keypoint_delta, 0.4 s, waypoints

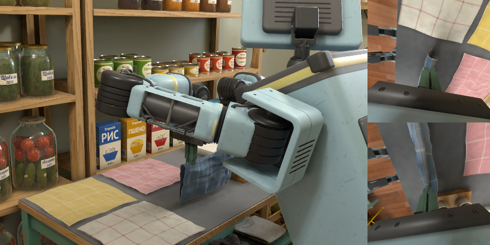R 157 437 1340, -1 100 -1, -76 0 65, 2. L 33 438 1208, 0 100 1, -75 -1 66, 2. Base. Camera 575, 1 25 97, 100 -3 0

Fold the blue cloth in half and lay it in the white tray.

R500482500504500498497500504 L499482500497500502504500496 B500500500
